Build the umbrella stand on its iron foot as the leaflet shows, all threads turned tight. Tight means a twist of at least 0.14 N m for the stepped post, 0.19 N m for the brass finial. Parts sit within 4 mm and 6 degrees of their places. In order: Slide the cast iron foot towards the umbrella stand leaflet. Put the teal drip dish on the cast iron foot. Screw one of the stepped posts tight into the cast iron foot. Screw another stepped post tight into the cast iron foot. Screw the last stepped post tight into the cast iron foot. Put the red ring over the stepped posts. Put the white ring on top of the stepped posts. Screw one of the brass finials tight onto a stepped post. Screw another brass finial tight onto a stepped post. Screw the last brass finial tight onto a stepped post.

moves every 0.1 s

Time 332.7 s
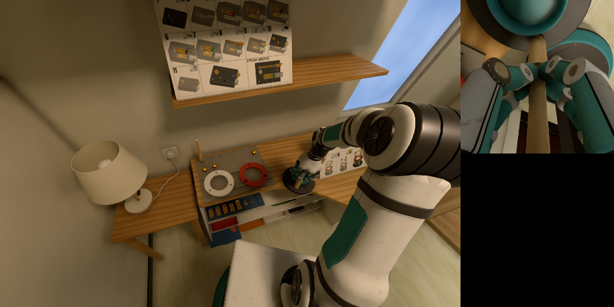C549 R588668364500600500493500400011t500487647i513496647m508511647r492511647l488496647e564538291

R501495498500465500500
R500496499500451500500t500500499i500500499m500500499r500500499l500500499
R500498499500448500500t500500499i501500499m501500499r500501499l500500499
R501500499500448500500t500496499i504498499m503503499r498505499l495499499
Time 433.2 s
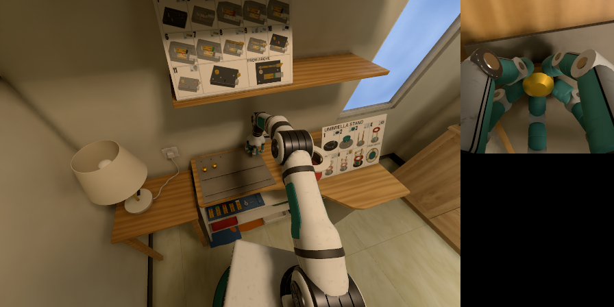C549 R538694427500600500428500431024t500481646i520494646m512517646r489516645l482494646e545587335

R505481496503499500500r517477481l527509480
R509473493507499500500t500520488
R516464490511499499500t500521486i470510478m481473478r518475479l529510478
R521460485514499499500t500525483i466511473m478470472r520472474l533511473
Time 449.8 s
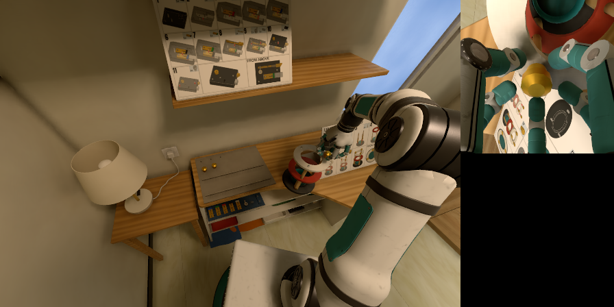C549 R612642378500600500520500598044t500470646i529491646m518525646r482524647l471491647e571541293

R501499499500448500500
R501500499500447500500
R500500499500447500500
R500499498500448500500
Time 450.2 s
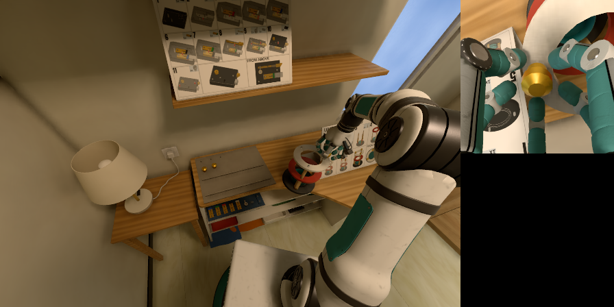C549 R612642378500600500444500583044t500470646i529491646m518525646r482524647l471491647e571541293

R500499498501448500500
R500499499501448500500
R500499499500447499500
R500499499500447499500i501500500r501500500l501500500
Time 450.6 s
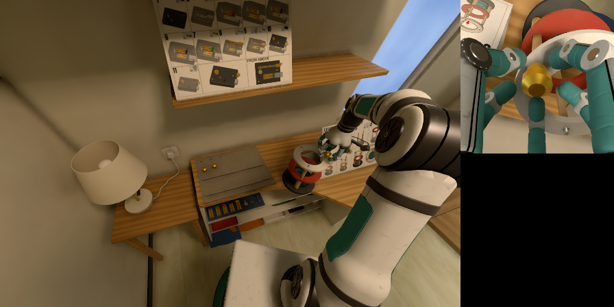C549 R612642378500600500402500519044t500470646i529491646m518525646r482524647l471491647e571541293

R500499499500448500500t500503500i497501500m498497500r503497500l504501500
R500499499500448500500t500505500i496501500m498496500r503496500l505502500
R500499499500447500500m498496500r503496500l505502500
R500499499500447500500t500505500i496501500m497496500r503496500l505502500
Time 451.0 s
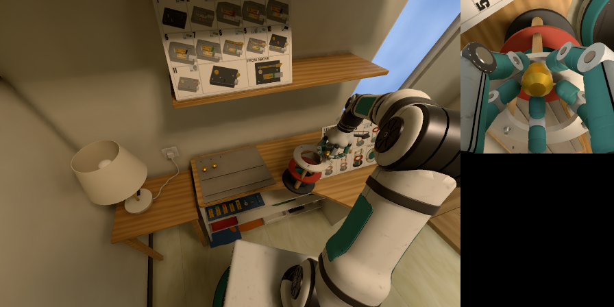C549 R612642378500600500418500443035t500475646i525492646m516521646r485520647l476492647e571541293

R500499499500458500500t500505500i496501500m497496500r503496500l505502500
R500499499501478500500t500505500i496501500m497496500r503496500l506502500
Rt500505500i496501500m497496500r503496500l506502500
Rt500499500i496501500m499500500r503495500l501500499
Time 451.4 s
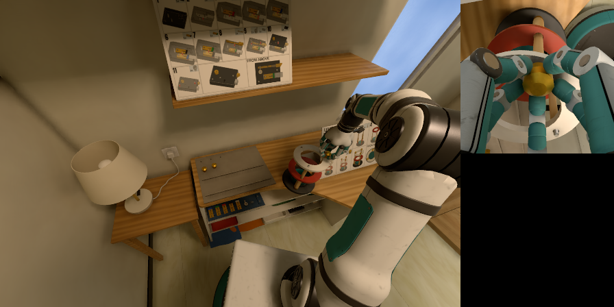C549 R612642378500600501438500421027t500479647i522493647m513518647r488517647l481494648e571541293

Rt500505498i494502498m496494497r504494497l508502496
R501500498500510500500t500517490i479507487m486481486r514481485l524508485
R501500499500531500500t500528482i466511474m479470474r522471472l536512472
R500499499500547500500t500530479i462513468m476468468r523468467l539513466
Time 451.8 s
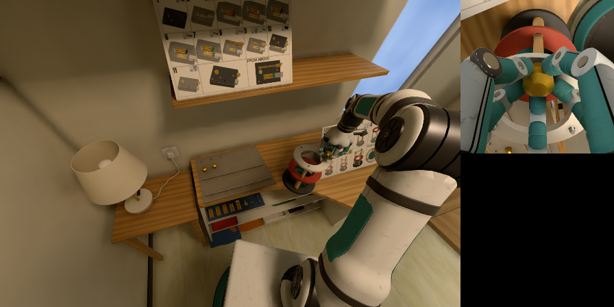C549 R612642378500600500417500444023t500480646i520493646m513516646r490516646l483495646e571541293

R500498498500552500500
R500498498500553500500i464513469l538511467
R500498498500553501500
R500498498500553501500l538510468
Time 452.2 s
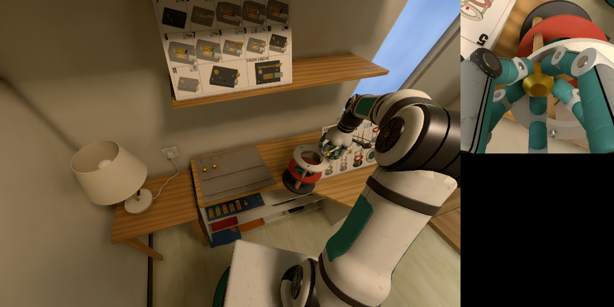C549 R612643378500600501402500520023t500481646i519493645m513516646r490516646l483495646e571541293

R500498498500553500500
R499498498500552500500
R499498498500552501500
R499498498500553501500
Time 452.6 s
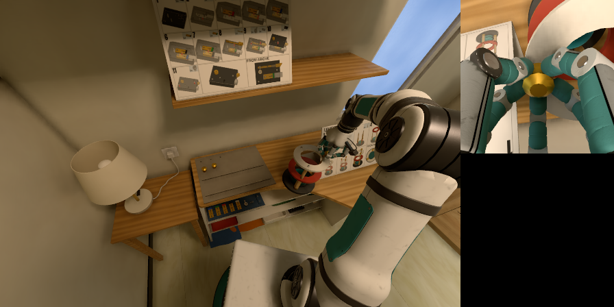C549 R613643378500600501445500584023t500481646i519493645m513516646r490516646l483495646e571541293

R499498499500553501500
R499498499500553501500i464514470r521467468
R499498499500553501500
R499497499500552500500
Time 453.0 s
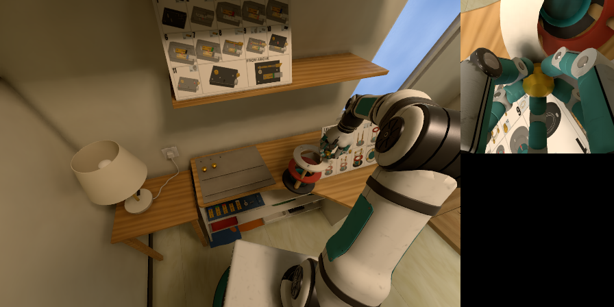C549 R613643378500600500522500598023t500481646i519493645m513516646r490516646l483495646e571541293

R499497499500552500500
R499497499500553501500
R499497500501553501500
R499497500501553500500m475469469r521467468l539509468
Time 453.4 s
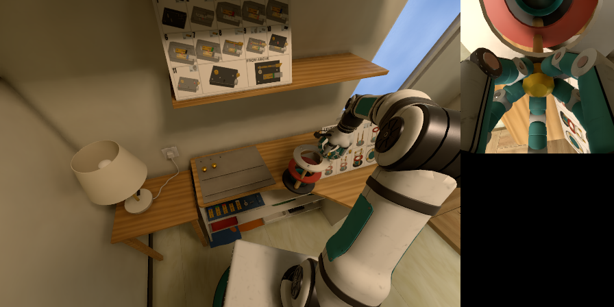C549 R612643378500600500585500553023t500481646i519493645m512516646r490515646l483495646e571541293

R499497500500553500500
R500497500500553500500
R500497500501552500500
R500497500501552500500
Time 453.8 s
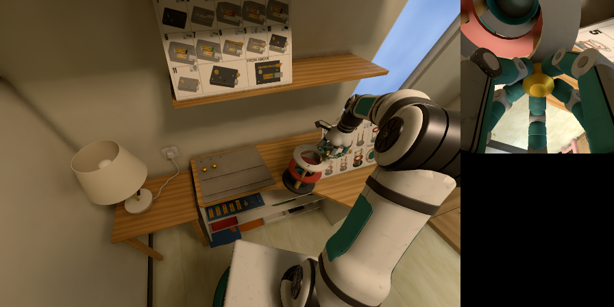C549 R612643378500600500597500477023t500481646i520493645m512516646r489515646l483494646e571541293

R500497500501553500500
R500497500501553500500
R500497500501553500500
R501497499500553500500
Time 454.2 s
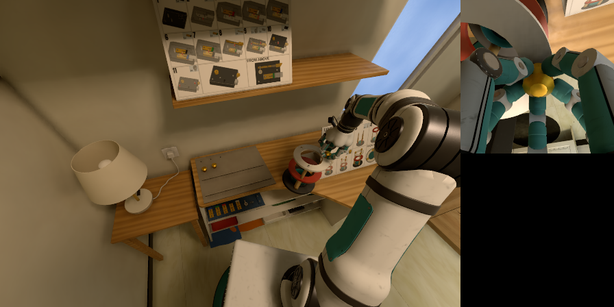C549 R612643378500600500551500414023t500481646i520493645m512516646r489515646l483494646e571541293

R501497499500552500500t500521488i473510481m481477481r516475480l529507480
R501497499501552500500t500506497i491503496m494492496r505492496l510502496
R501497499501549500500t500499500i500500501m500500501r500500501l500500501
R500498499500531500500i501500500m500501500r500500499l500500499
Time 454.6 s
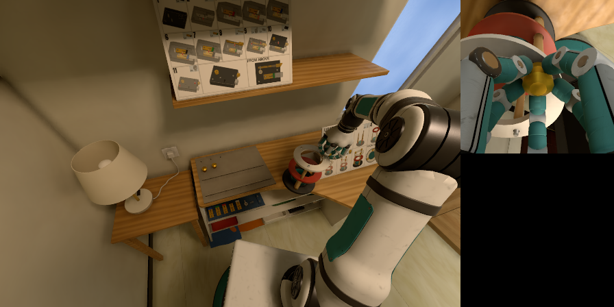C549 R613642378499600501481500402027t500479647i521492647m513517647r488517648l481494648e572541293

R500500499500507500500t500500499m500500499r500500499l500500499
R500500499500479500500i500500499m500500499r500500499
R500499499500458499500t500497499i502500499m501502499r499502499l498499499
R500500499500449499500t500492500i507498499m504506499r495507499l492497499
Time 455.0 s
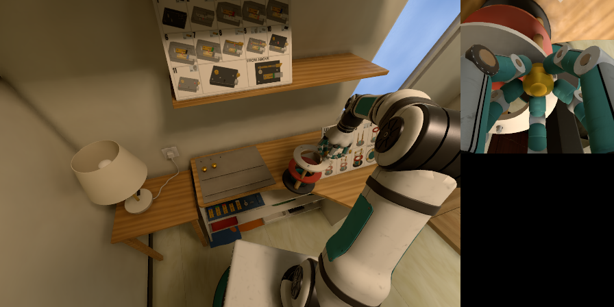C549 R612642378500600500519500402031t500477646i522493646m514519646r487519646l479493647e571541293

R500500498500447500500t500492501i508498500m505507500r494508499l489496499
R501499498500448500500t500495501i505498501m503505500r496505500l493498500
R501499499500448500500m501502501
R500499499500447500500r500500501
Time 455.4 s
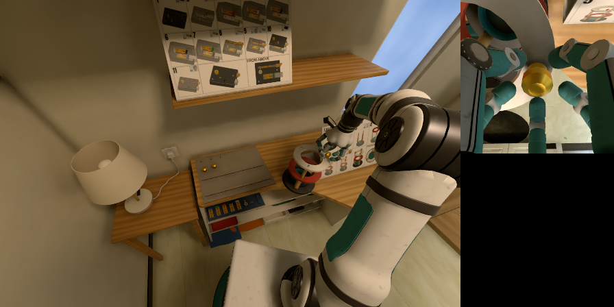C549 R613643378500600500583500445044t500470647i529490646m518525646r482525646l471491646e571541293

R500499499500447500500
R500499499500448500500
R500499499500448500500
R500499499500447500500
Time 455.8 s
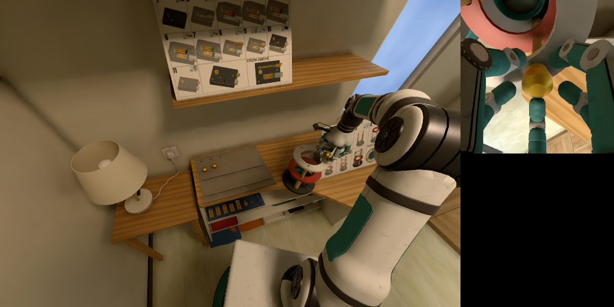C549 R612643378500600500598500521044t500470647i529490647m518525647r482524647l471491646e571541293

R500499499500447500500
R500499499500448500500
R500499499500448500500
R500499499500448500500
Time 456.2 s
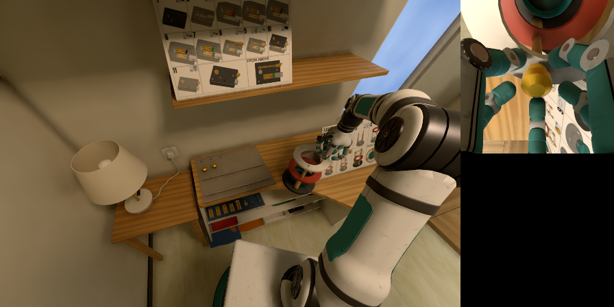C549 R612642378500600500554500584044t500470647i529490647m518525647r482524647l471491646e571541293

R500499499500447500500
R500500499500447500500
R500500499500448500500
R501499498501448500500
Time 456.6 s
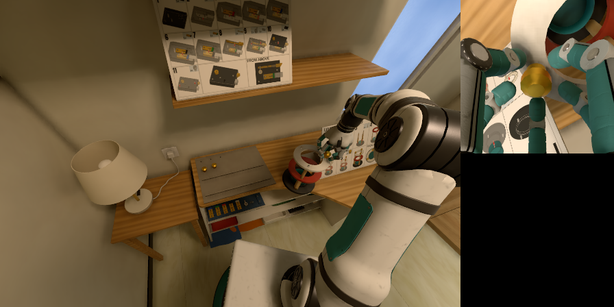C549 R612643378500600500478500597044t500470647i529490647m518525647r482524647l471491646e572541294

R501498498501447500500
R500499499500447499500
R500499500500448499500
R500499499500448500500
